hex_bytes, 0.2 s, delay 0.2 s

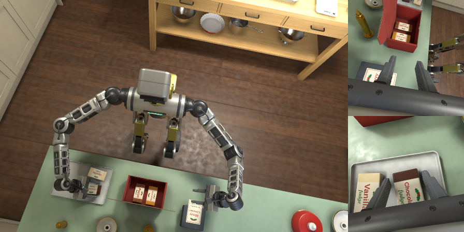R -327 1404 98, 60 80 -6, -10 0 -100, 64. L 192 1186 54, -69 71 12, 18 0 98, 40. Base. Camera 1428, 7 93 36, 100 -8 0

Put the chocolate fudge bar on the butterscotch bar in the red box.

800800800800800800764800800800800800800A37800800800
